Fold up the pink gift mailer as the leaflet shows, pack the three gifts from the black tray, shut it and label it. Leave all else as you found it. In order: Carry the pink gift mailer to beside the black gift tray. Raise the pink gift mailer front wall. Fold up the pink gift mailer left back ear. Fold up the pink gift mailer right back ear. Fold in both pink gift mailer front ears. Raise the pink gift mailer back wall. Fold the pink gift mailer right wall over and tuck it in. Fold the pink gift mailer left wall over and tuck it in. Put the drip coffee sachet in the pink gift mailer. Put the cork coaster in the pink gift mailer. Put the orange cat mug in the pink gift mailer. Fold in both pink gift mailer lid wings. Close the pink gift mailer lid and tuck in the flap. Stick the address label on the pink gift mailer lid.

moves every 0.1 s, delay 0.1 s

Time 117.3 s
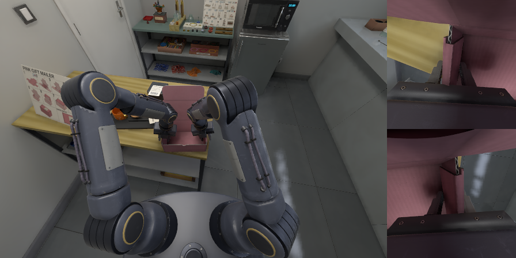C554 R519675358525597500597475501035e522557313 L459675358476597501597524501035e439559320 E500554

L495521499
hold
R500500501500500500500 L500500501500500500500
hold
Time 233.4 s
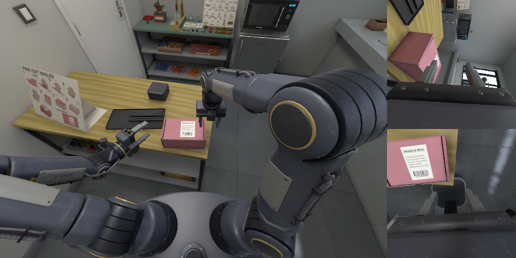C554 R518627346501600500600499497059e540533280 L447626346554518582510402515060e398548262 E500554

hold
hold
L501499499
hold
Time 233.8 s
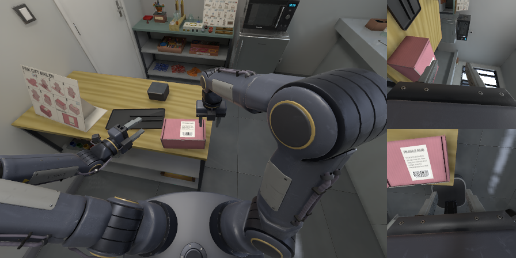C554 R518627346501600500600499497059e540533280 L445624346554518582510402515060e400546261 E500554

hold
hold
hold
hold
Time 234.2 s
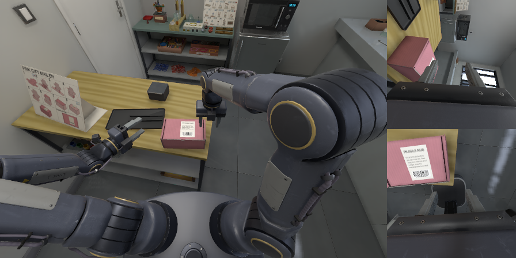C554 R518627346501600500600499497059e540533280 L445624346554518582510402515060e400546261 E500554

hold
hold
hold
hold
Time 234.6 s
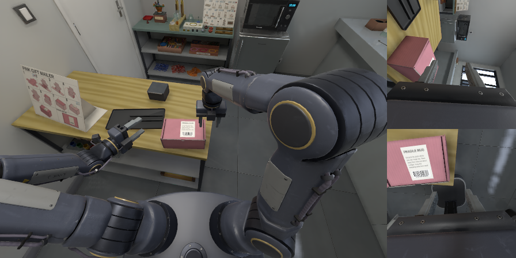C554 R518627346501600500600499497059e540533280 L445624346554518582510402515060e400546261 E500554

done
